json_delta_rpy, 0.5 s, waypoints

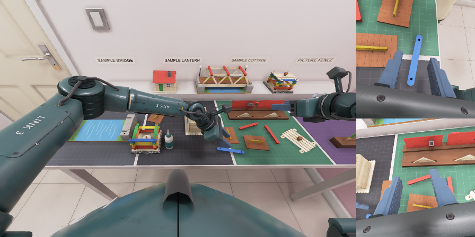R 464 -373 209, 75 15 -64, 20 -98 0, 44. L 409 -198 76, -11 -72 -69, -99 15 0, 40. Base. Head 0 46. Camera 110 0 512, 69 0 -72, 0 -100 0

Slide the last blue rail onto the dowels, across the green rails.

{"right": {"position": {"x": 0.1, "y": -0.2, "z": -0.1}}, "left": {"position": {"x": -7.7, "y": -23.1, "z": -52.5}, "rotation": {"roll": 0.0, "pitch": 0.0, "yaw": -1.0}, "grip": 0.22}}
